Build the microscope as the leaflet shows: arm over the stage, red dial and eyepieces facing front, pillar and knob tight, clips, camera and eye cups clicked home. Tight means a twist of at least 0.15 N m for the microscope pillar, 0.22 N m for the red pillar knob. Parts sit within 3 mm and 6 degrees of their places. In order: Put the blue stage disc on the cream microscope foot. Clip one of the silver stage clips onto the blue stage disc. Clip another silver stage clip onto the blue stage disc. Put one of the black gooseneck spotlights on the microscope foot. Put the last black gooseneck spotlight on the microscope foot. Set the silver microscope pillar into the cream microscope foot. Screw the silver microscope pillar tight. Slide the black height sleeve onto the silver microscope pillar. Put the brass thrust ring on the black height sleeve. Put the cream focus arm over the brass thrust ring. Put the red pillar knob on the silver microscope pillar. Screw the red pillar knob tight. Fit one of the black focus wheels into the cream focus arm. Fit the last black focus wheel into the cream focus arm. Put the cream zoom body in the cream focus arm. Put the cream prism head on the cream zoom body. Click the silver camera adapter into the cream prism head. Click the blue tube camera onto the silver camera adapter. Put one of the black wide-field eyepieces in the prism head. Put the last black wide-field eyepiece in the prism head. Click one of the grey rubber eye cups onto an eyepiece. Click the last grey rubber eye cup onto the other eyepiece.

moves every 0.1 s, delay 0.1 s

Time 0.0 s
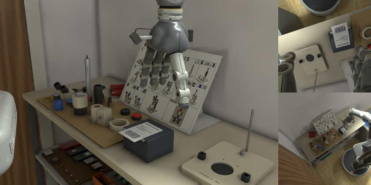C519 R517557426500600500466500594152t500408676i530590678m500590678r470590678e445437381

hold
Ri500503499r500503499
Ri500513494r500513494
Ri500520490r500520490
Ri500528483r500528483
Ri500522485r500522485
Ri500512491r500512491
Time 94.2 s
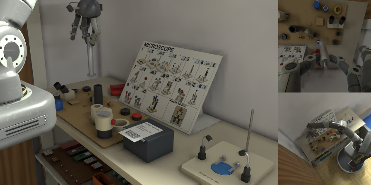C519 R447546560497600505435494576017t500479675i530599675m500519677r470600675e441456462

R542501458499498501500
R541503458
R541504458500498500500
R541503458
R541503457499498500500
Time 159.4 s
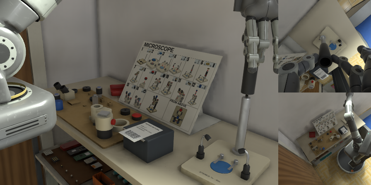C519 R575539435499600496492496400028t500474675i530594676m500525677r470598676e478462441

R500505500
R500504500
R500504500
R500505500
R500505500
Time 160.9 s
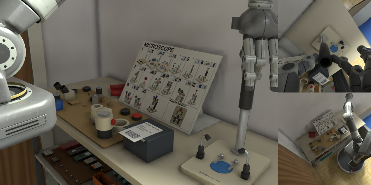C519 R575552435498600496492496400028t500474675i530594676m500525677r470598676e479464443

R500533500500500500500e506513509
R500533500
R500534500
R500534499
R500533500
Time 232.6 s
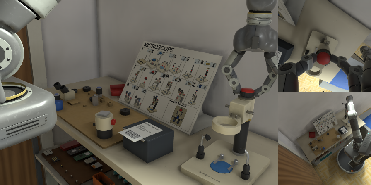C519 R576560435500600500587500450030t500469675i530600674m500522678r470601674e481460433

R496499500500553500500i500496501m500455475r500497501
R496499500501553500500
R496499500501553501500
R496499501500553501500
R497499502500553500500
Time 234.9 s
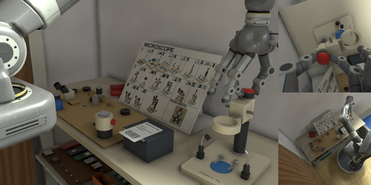C519 R574560434500600499407499463030t500468675i530594676m500522678r470596676e479474455

Rt500499500m500501500r500501500
R499499502500498499500t500498500m500502500r500501500
R500500502500495500500t500497500m500503500
R500500501500490500500t500496500i500502499m500504500r500501499
R500500499500479500500t500494500i500516492m500510500r500515492
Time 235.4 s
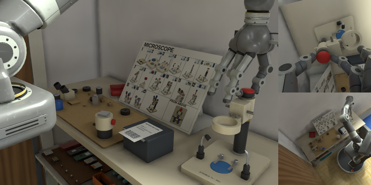C519 R574560435500600500410500456037t500465675i530594676m500526678r470596676e479473454

R500499499500467500500t500496500i500520489r500517491
R501499499500456500500t500500501i500517490m500506500r500516490
R501500498500449500500t500502501i500516489r500514490
R501500499500447500500t500503500i500510492r500512491
R501499500501447500500t500502500i500508494r500509493
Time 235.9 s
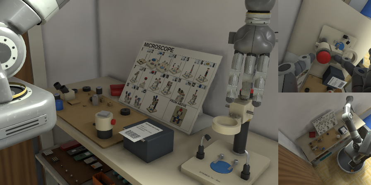C519 R574560434500600500467500406049t500462676i530619662m500534678r470618663e479467447

R501499501501447500500
R501500500500446500500i500503498r500502498
R501500500500447500500
R501500501500447500500
R501500501500446500500i500501499r500501499
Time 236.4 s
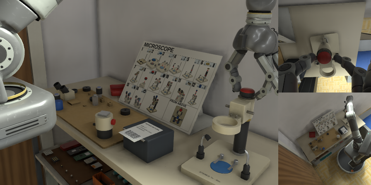C519 R575560434500600500564500423047t500464676i530624658m500535678r470624658e481461436

R500499501500446500500
R500499501500447500500
R500500500500447500500
R500501501500447500500
R499500501500446500500
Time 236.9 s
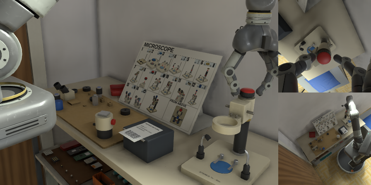C519 R575560435500600500599500517047t500464676i530623658m500535678r470625657e482458427

R499499501500446500500
R499499500500447500500
R499500500500447501500
R499500500500447501500
R499500500500448500500
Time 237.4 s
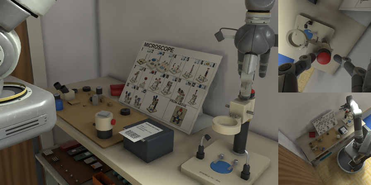C519 R575560435500600500535500594047t500464676i530623658m500535678r470625657e483457419

R499500500500449500500e501498491
R499500500500453500500
R499500501500460500500
R500500499500476500500
R500499500500492500500
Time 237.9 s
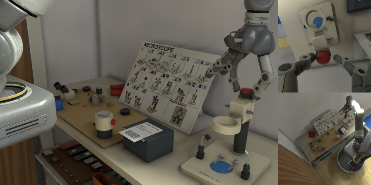C519 R574560436500600500451500587047t500464676i530623658m500535678r470625657e484456413

R500500500500499500500
hold
Rt500504500m500496500
R500500500500501500500t500505500m500494500
R500500501500502500500t500505500
R500500501500502500500t500501500m500494500
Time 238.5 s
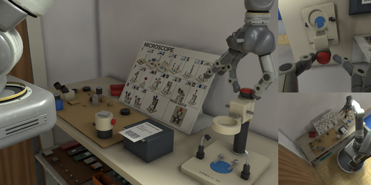C519 R574560435500600500448500586042t500466676i530623658m500532678r470625657e485456413

R499500501500502500500m500494500
Rm500494500
R500499500500502500500m500494500
R500500500500505500500m500499500
R500500500500509500500t500512497i500499500m500484494r500497503
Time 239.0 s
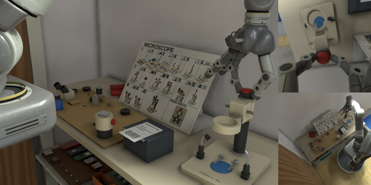C519 R574560436500600500452500588035t500466676i530623658m500524679r470625657e484456413

R500500500500520500500t500524492i500496503m500467485r500493506
R500500500500532500500t500533487i500493506m500455475r500493506
R500499500500542500500i500494505r500492506
R501499500500550500500t500532487i500495504r500492506
R501499500500553500500i500495503m500455475r500492506
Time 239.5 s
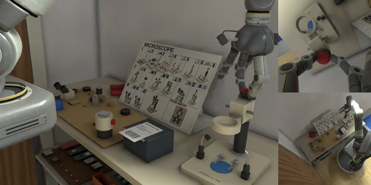C519 R575560436500600500498500600031t500469676i530615666m500523678r470618663e484456416

R500499500500554500500i500495503r500492505
R500499499500554500500i500497502r500492505
R500499499500553500500i500494504r500492505
R500499499500553500500i500494504r500492505
R499499499499554500500i500497502
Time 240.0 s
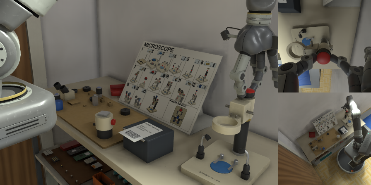C519 R575560435500600500585500553031t500469675i530608670m500523678r470605671e483457423

R499499499499554500500
R499499499500554500500
R498499499501553500500
R498499499500553501500e497507518
R498499499500553501500
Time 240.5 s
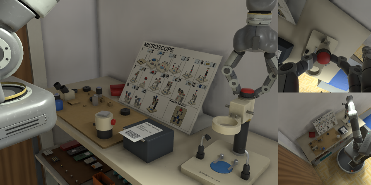C519 R575560435501600500588500453030t500469675i530605672m500523678r470600675e481459432

R498499500500553500500
R497499500500554500500
R497499500500554500500
R497499501500553500500
R497499501501553500500
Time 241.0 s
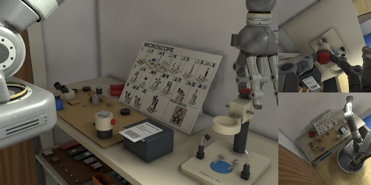C519 R575560434500600500505500400030t500469675i530605672m500523678r470600675e480464442

R498499501501554500500
R498499501500553500500
R498499502500548500500e498517520
R498499502500541500500
R499499501500525500500
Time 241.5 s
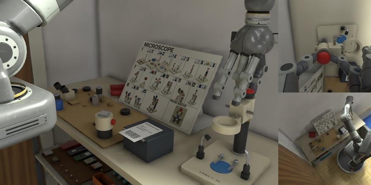C519 R574560434500600500418500442030t500469675i530605672m500523678r470600675e479471452

R499499501
R499499501501501500500
hold
R499499501500499500500t500525491m500462482
R499499501500498500500t500510497m500485495
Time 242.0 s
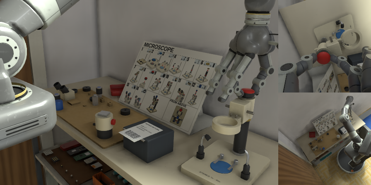C519 R574560434500600500407500463030t500469675i530605672m500523678r470600675e479474454

Rt500499500m500501500
R499499501500497500500t500498500m500502500
Rt500497500m500503500
R500500500500495500500t500497500m500503500
R500500499500491500500t500494500i500509494m500510500r500511493
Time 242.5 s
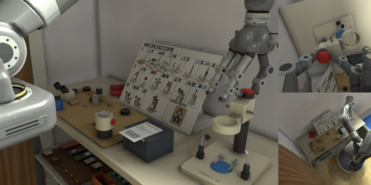C519 R574560435500600500408500461036t500466676i530605672m500526678r470600675e479474454

R500500499500480500500t500495500i500510493m500508500r500514491
R500500499500467500500t500499500i500510493r500515490
R501500499501457500500t500502500i500508494r500515489
R501500499501449500500i500509493r500512491
R501500499500446500500
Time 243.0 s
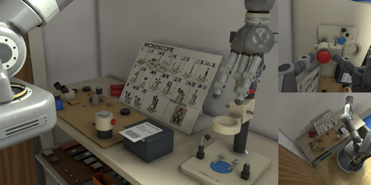C519 R574560435500600500438500422049t500462676i530616664m500534678r470616664e479469449

R501499500500446499500i500505495r500504497
R501499500500446500500i500505496
R501499500500446500500i500505496
R501500500500446500500
R500500501500446500500i500503497
